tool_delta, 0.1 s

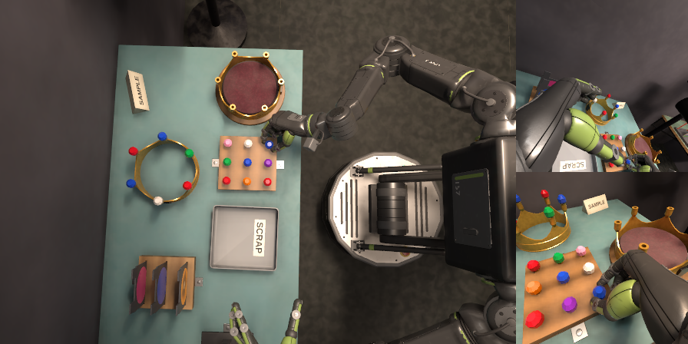R 30 1014 176, -42 80 -44, -73 -1 68, 8, tips 15 30 124, 16 62 126, 6 44 72, -10 41 64, -21 39 58. L 16 729 -186, -6 29 95, 100 1 6, 96, tips 15 12 123, 21 -106 124, 4 -106 125, -13 -107 122, -28 -104 102. Camera 1053, 0 100 10, 100 0 0

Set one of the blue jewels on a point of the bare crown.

R502500497500500500492t502516495i502483494m500500497r500500497l501500498 L500500500500500500500
